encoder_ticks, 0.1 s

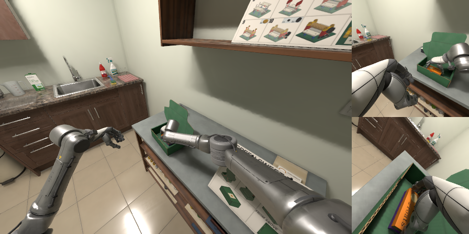R joints 66 9 -81 49 44 -39 35, 796 53 35, 9 -13 -99, 83 56 0, 104, tips 8 -14 131, 25 113 134, 7 112 136, -11 112 132. L joints 14 34 2 126 48 -86 43, 584 291 227, 3 -50 -86, -100 -6 0, 34, tips 14 -25 134, 24 -75 136, 7 -75 135, -12 -77 132. Torso joints 801. Base. Camera 143 0 716, 81 -2 -59, -3 -100 0
2800,2155,1126,2602,2547,1601,2451,104,8,-14,131,25,113,134,7,112,136,-11,112,132,2209,2433,2073,3482,2596,1068,2536,34,14,-25,134,24,-75,136,7,-75,135,-12,-77,132,801,0,0,2048

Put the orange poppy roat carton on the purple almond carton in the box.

2799,2155,1126,2601,2546,1603,2451,104,8,-14,132,25,114,133,7,112,136,-11,112,132,2210,2433,2073,3482,2596,1068,2537,34,15,-25,134,24,-76,135,7,-75,135,-12,-77,132,801,0,0,2048
